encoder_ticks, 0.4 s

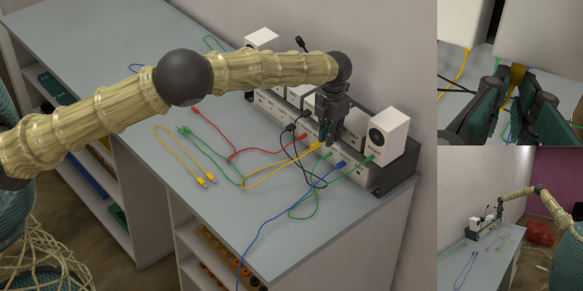R joints 135 40 12 76 -42 -62 3, 828 -578 1000, 3 -1 -100, -4 -100 1, 13. Torso joints 613. Base. Camera -215 -1402 2202, 45 57 -68, 76 -65 -4
3586,2503,2183,2913,1571,1346,2078,13,613,0,0,2048

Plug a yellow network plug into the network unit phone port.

3588,2504,2183,2916,1569,1355,2080,36,613,0,0,2048
